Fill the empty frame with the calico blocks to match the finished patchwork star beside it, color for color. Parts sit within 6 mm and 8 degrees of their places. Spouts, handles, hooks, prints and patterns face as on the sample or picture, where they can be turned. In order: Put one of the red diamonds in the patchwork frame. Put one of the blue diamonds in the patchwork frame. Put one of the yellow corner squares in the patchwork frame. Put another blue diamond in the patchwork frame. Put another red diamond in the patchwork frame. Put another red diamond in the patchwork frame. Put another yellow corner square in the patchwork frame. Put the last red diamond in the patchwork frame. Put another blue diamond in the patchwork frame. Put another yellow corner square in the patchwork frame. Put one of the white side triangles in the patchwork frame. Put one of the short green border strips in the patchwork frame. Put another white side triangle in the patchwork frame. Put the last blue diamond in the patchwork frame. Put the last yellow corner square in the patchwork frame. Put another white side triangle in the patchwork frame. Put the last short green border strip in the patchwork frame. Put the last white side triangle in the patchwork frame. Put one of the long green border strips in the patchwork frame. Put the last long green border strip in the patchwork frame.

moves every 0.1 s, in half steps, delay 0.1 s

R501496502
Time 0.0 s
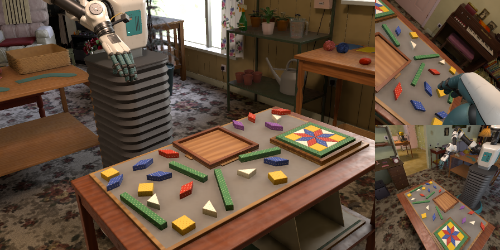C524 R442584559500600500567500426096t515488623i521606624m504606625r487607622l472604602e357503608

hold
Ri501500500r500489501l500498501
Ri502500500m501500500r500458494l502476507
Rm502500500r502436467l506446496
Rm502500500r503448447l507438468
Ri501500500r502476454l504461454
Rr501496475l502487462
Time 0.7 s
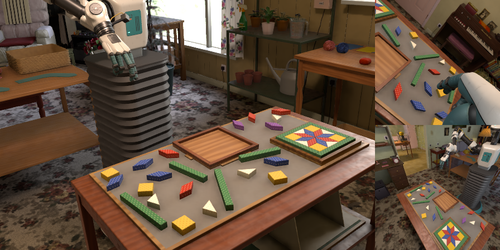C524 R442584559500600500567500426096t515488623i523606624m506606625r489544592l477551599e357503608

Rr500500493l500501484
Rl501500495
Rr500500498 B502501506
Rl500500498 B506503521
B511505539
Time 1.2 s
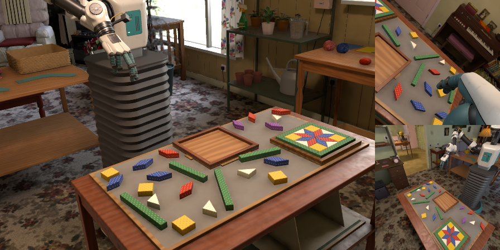C524 R443584559500600500567500426096t515488623i524605624m506606625r490540567l479539561e358503608

Rl500500499 B515507553
B516508557
B514507552
B510505537
B505502517
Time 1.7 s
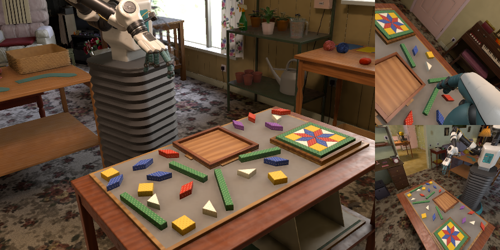C524 R475584562500600500579501438096t515488623i524605624m506606625r490540566l478539560e382503596

hold
hold
hold
hold
hold
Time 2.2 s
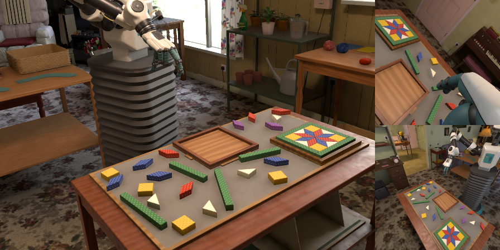C524 R479583563500600500580500441096t515488623i524605624m506606625r490540566l478539560e386504594

hold
hold
hold
hold
hold
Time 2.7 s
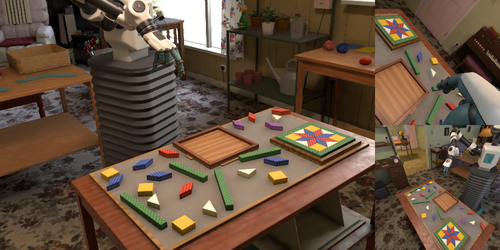C524 R480584563500600500580500441096t515488623i524605624m506606625r490540566l478539560e386503594

R502496501
R501496496499500498500
R500496492497500495500
R499496489495498494500
R498494487495498494500
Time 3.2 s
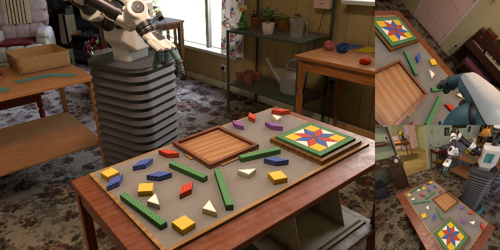C524 R480584562502600499580498441096t515488623i524605624m506606625r490540566l478539560e385505593

R497494482496498493500
R497496480495500490500
R497496476493500489500
R495498474493500489500
R495498469493500489500
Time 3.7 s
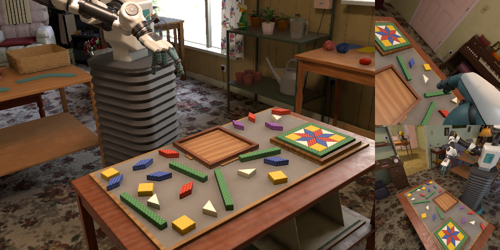C524 R479583556509599495581489442096t515488623i524605624m506606625r490540566l478539560e379514590

R493502469491502487500
R493502467491504487500
R491506466491504487500
R490508464489504488500
R487514465489506486500
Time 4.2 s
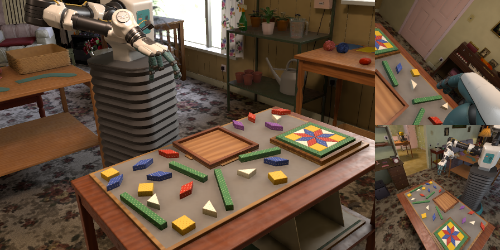C524 R477584547519597488578477441096t515488623i524605624m506606625r490540566l478539560e371531588

R487518465489506486500
R487524467491508489500
R487526467491510489500
R488532469491510489500
R491538472490512491500e503612524
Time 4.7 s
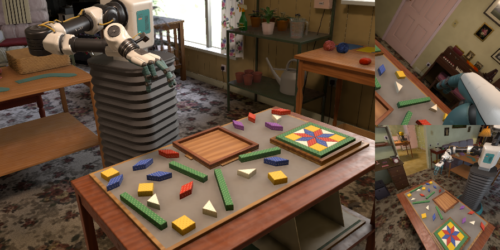C524 R474590538528593478571465439096t515488623i524605624m506606625r490540566l478539560e366556589

R490542476492512493500e509604526
R493546481494514492500e516610532
R494544484493514494500e523602536
R494552486495516496500e530602540
R494552486499520498500
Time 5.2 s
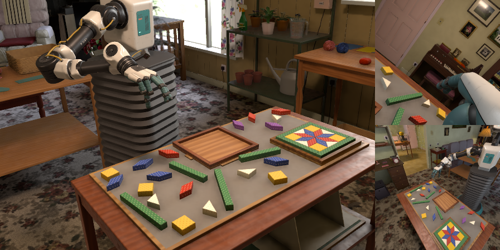C524 R472602531531590469561457434096t515488623i524605624m506606625r490540566l478539560e370583596

R492552485502526499500
R489556486506530502500
R491556489508530502500
R495556494512530503500
R498556501515532505500
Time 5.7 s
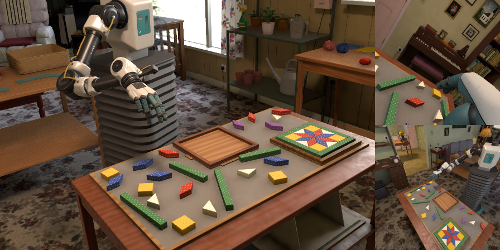C524 R469616528524591467545460420096t515488623i524605624m506606625r490540566l478539560e382605606

R502554509517532507500
R506552514519530508500
R511546520519530508500
R513542525521530506500
R514536529521528506500
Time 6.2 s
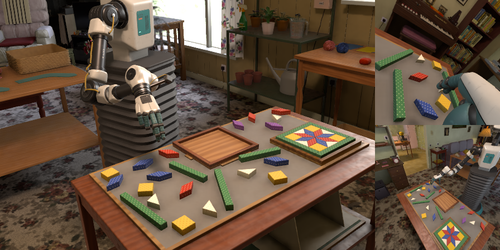C524 R470630531511597477523475406096t515488623i524605624m506606625r490540566l478539560e401617614

R518530532521524506500
R518522532519520508500
R519518535517518507500
R519514533515516506500
R518510530513512504500
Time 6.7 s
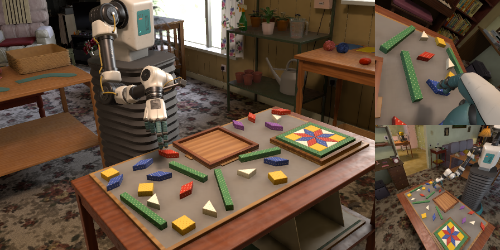C524 R474637539503600492506492400096t515488623i524605624m506606625r490540566l478539560e417621620

R513506527512510503500
R510502522507508504500
R508500515505504504500
hold
R501496504
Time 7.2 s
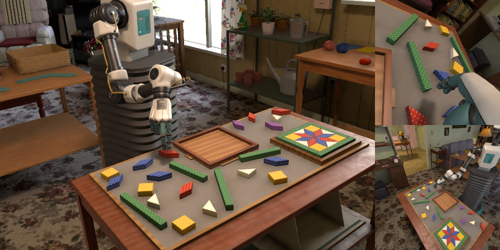C524 R477639544500600500499500400096t515488623i524605624m506606625r490540566l478539560e426621623

hold
hold
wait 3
R501494504
hold
hold
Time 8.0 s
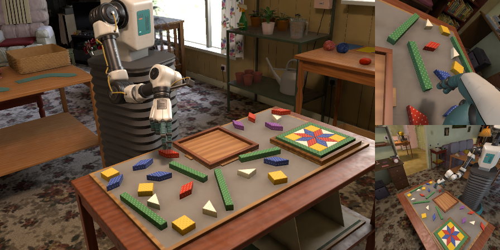C524 R477639544500600500499500400096t515488623i524605624m506606625r490540566l478539560e426621623

hold
R499502502t500508501i500489501m500492500
R499508502t500512501i500485501m500488500
R499514504500502500500t500512501i500486500m500488500
R501514504t500512500i500489500m500488500
R501512504t500512500i500488500m500488500
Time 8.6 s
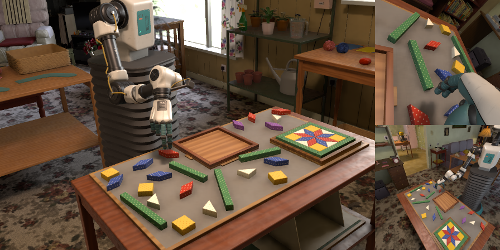C524 R477641544500600500499500400079t515499624i524591625m506596625r490540566l478539560e426621624

R501512502t500513500i500487500m500488500
R499512502t500512500i500494500m500488500
R499512502t500504500i500495500m500495500
R501508504t500503500m500495500
R501506504t500503500m500497500
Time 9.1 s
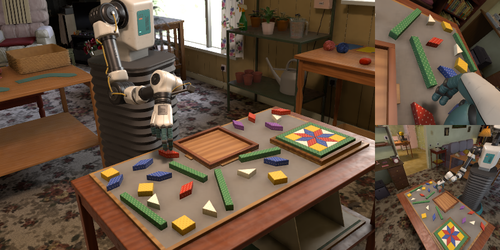C524 R477645544500600500498500400048t515515624i524578625m506579625r490540566l478539560e425622625

R501506502t500499500m500499500
R499508502t500507499i500496499m500497499r500501499l501500499
R499516502t500501500i500499500m500499500r500501500l501500500
R499524504t500508499i500497499m500496499r500500499l500500499
R501524502t500499500i500502500m500500501r500500501l500500501
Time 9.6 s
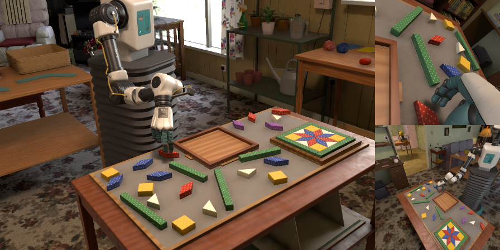C524 R477648544500600500498500400040t515519624i524573625m506575625r490540566l479539559e425623626

R501518502m500501500
R499508502
hold
hold
hold
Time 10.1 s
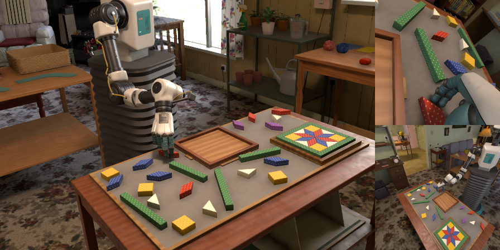C524 R477652544500600500498500400042t515518624i524575625m506576625r490540566l479539560e425623627

R499498502t500511500i500489500m500488500
hold
Rt500508500i500493500m500492500
R499498504i500501500m500501499r500500499l500500499
Rt501508498i499499499m500499498r500500497l500500497
Rt501511497i499497499m500497498l501500497
R499490502t501509498r500500497
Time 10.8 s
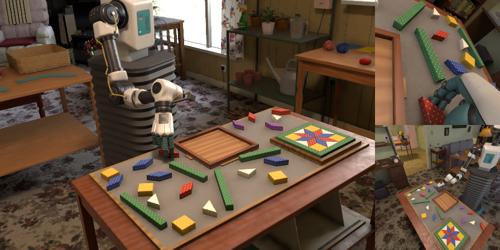C524 R477653545500600500498500400028t515525624i524569625m506569625r490540565l479539559e425623627

R499482502t500509498i500494499m500494499r500500497l501501497
R500468500
R503458503r500500497
R516450511500502500500t501510498r500500497l500500498
R534450520500504500500
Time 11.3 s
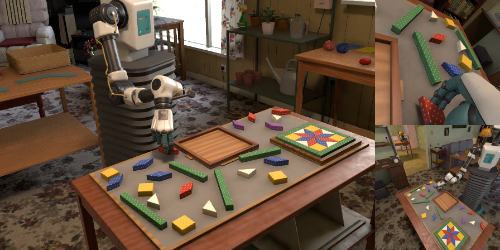C524 R477648544500600500498500400027t515526624i524568625m506568625r490540561l479540555e425623626

R557456534500508500500r500501497l500500498
R573466543500510500500
R589478551500512500500l500501498
R597490554498512499500
R591502552498512499500r499501499
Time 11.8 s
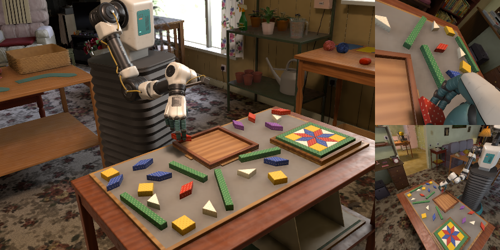C524 R491639552500600500492500400027t515526624i524568625m506568625r490541558l479540552e442620632

R578510546500512500500
R561516535500510500500
R543518525501506498500r500501499l500501499
R523514515
hold
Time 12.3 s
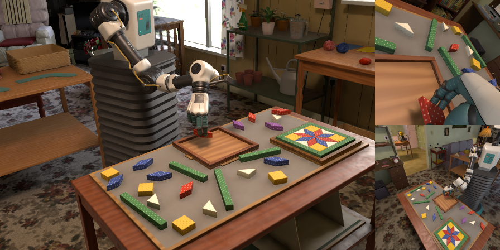C524 R510643562500600500483500401027t515526624i524568625m506568625r490542557l478541551e457614639

hold
hold
hold
hold
R499504502
R498514499499498502500
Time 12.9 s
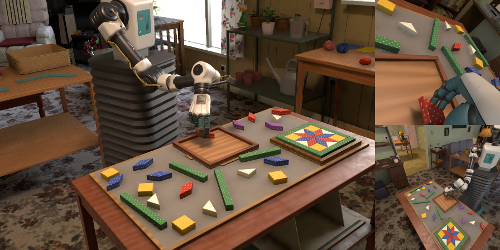C524 R511644562501600500483500402027t515526624i524568625m506568625r490542556l478542551e457614640

R498524499
R498524499
R499522502
R499514502
hold
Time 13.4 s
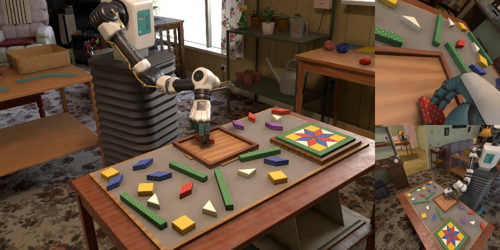C524 R510650562500600500484500401027t515526624i524568625m506568625r490542556l478542551e456615640

hold
hold
R501498502t500508498i499496499m500496498
R501500502t500503500i500499500m500499500
Rt500499500i500501500m500501500
Rt500497500i500503500m500503500
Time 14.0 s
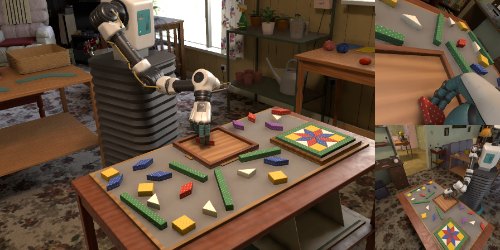C524 R510651562500600500483500401028t515525624i524569625m506569625r490542556l478542551e456615640

R499494504t500495500i500505500m500505500
R499486504t500494500i500506500m500506500r500500503l500498504
R499474502t500496500i500504500m500504500r500499504l500499503
R498466501500498500500r500498507l501498506
R487464494500492500500r500499504
R470470483500484500500r500500504l500500503
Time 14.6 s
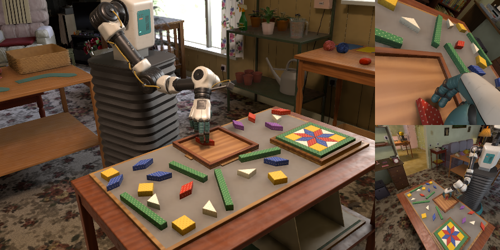C524 R510647562500600500484500401040t515519624i524575625m506575625r490541560l478540554e456615640

R448476470500476500500r500500502l500500502
R433480459500468500500r500500502l500500502
R421482451500460500500r500500502
R413484447500456500500r500500502
R410488446498454499500l501500501
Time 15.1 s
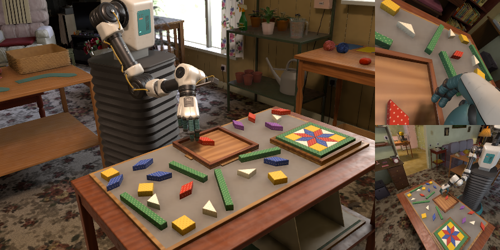C524 R498642554500600500506500400041t515519624i524575625m506575625r490541565l478540559e443620633

R408492444498452499500r500499501
R410496444500452500500
R412496445500454500500
R412502447500454500500
R411506449500454500500
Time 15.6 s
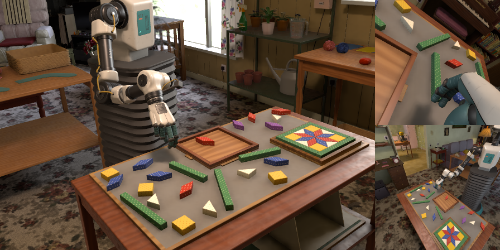C524 R475641539500600500545500411041t515519624i524575625m506575625r490540566l479539559e411619616

R418510453501458498500
R427512457501464498500
R445516467501472498500
R461516476500480500500
R483510489
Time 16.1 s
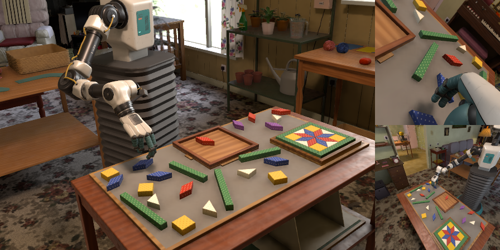C524 R456644528500600500572500431041t515519624i524575625m506575625r490540566l479539559e383603603

R494502498
hold
hold
hold
R499514502
R499530502
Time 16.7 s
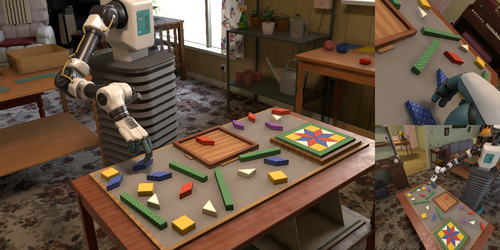C524 R454646526500600500575500434041t515519624i524575625m506575625r490540566l479539559e382601602

R501532502
R501520502500500500500
R501508502
hold
hold
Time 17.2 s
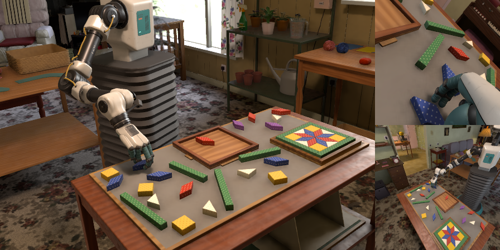C524 R454652526500600500575500434041t515519624i524575625m506575625r490540566l479539559e384604604

R499496502
hold
Rt500512500i500488500m500488500
R499498502
Rt500505500i500495500m500495500
Rt501504499i499499499m500501499r500500499l500500499
Rt501508498i499497499m500500499r500500497l500500497
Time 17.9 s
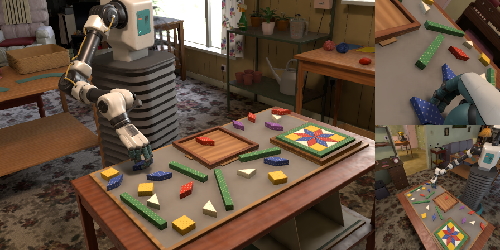C524 R454653526500600500575500434026t515525625i524568626m506566625r490540566l479539559e384604604

Rt501511497i499495498m500497498
R501494502t501509498r500500497
R501488502t501510498i499492498m500497499r500500497l501501498
R501476502l501501498
R499464502r500500497l501501498
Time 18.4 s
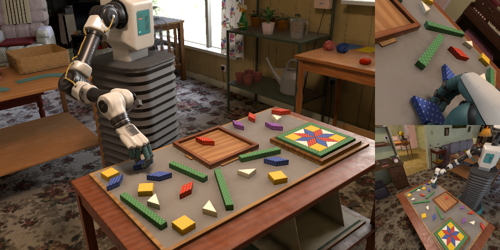C524 R454652526500600500575500434023t514528624i524569625m506565624r490540562l479540556e384604604

R508454507500502500500t502509498r500500497l500500498
R523450515500504500500
R545454526500510500500r500501497l500500498
R563458533500514500500
R583466543500518500500
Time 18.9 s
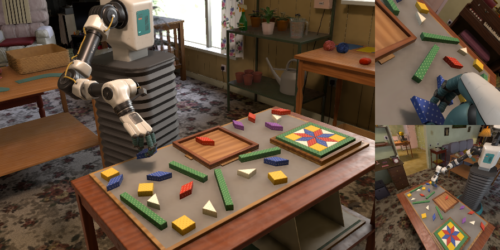C524 R459642529500600500572500430023t515528624i524569625m506564624r490540558l479541553e385603602

R594476549500522500500r500501499l500501499
R599488552500524500500
R601494553500524500500
R601498555500524500500r499501499l500501499
R601502555500524500500
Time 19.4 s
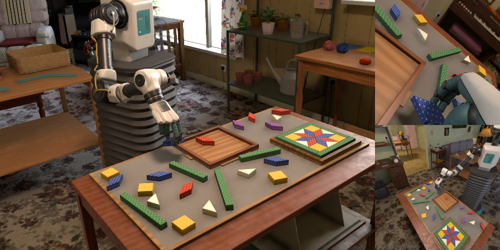C524 R483638541500600500557500418023t515528624i524569625m506564624r490541557l478542552e413617613

R593508551499522502500
R586512546499520502500
R570516538498516499500
R550518527498512499500
R528516519
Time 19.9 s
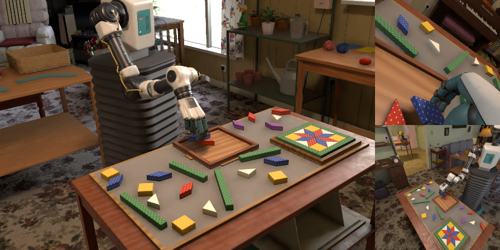C524 R504642551500600500543500410023t515528624i524569625m506564624r490542556l478542551e440619628

R514506510500504500500
hold
hold
hold
R497504503500502500500
R497514503
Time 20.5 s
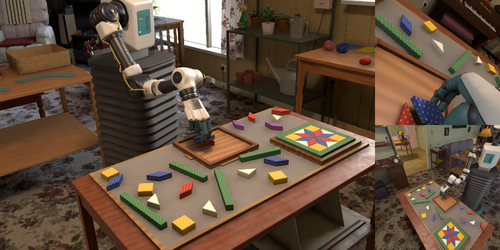C524 R507644553500600500540500408023t515528624i524569625m506564624r490542556l478542551e444618631

R497524503500502500500
R499524504
R500522506
R500516508
R500508508
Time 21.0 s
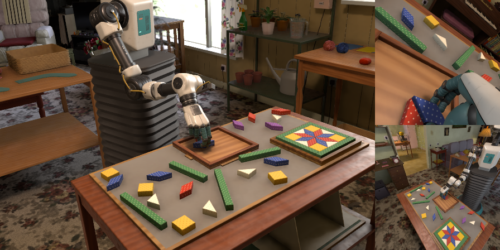C524 R507650553500600500539500408023t515528624i524569625m506564624r490542556l478542551e443619632

R500500506
hold
hold
hold
R499496504t501505499i499496499m500499500
R499498504t500501500i500499500m500499500
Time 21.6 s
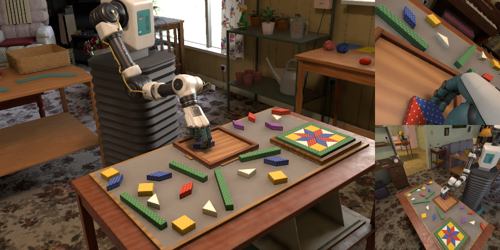C524 R507651554500600500539500408023t515528624i524569625m506564624r490542556l478542551e443620633

Rt500498500i500502500m500502500
Rt500496500i500504500m500505500
R499492502i500504500
R499486502t500496500
R499474502i500499500m500502501r500498503l500500503
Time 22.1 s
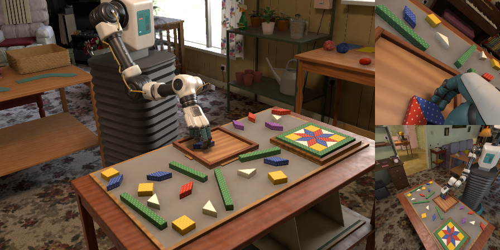C524 R507650554500600500539500408031t514524624i524573625m506569624r490542556l478542551e443620633

R499468502m500502501r500498506l500499504
R499474502t501499500i500499500m500502501r500499505l501497506
Rr500500503l500498503
Rm500501500r500500502
Rr500500502l500500502
hold
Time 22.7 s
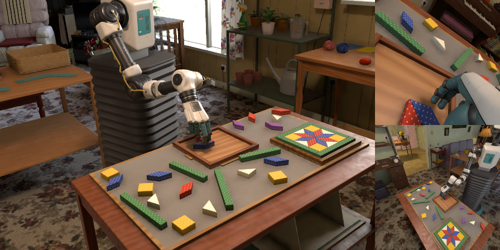C524 R507646554500600500539500408035t515522624i524572625m507571625r490540563l478540557e444619632

R490492497500504500500t500490500i500510500m500510500r500500502
R476486489500512500500r500500502l501500501
R452480478498522499500r500500502
R432478467498530499500m500503500
R413480457500538500500l500499501
R402482450500544500500
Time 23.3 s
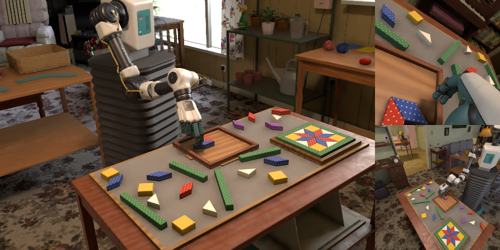C524 R498643550500600500527500404054t515512624i524582625m507581625r490540565l479540559e439620629

R395486446499548502500
R393488445499548502500
R395490446500548500500
R394494448500548500500
R393496445500548500500
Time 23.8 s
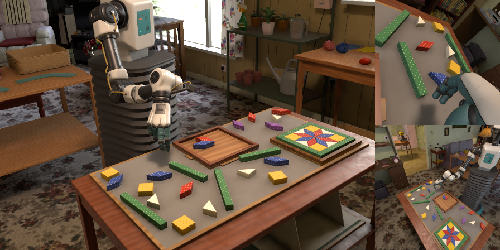C524 R473641536500600500488500401054t515512624i524582625m507581625r490540566l478539560e425619618

R393500445499550502500
R393502445499548502500
R393506447500548500500
R398508449500546500500
R409510454500542500500
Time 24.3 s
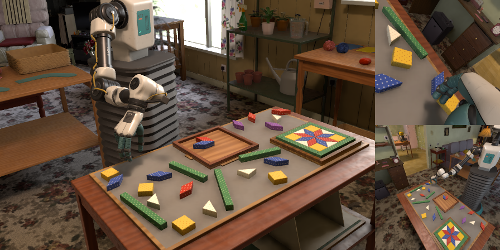C524 R446642522500600500448500414054t515512624i524582625m507581625r490540566l478539560e412613607

R425512463499534502500
R445514473499524502500
R467512486500516500500
hold
hold
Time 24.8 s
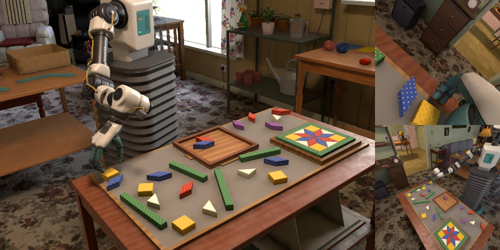C524 R430646514500600500427500431054t515512624i524582625m507581625r490540566l478539560e408608601

hold
hold
R501510502
R502524501
R500526500
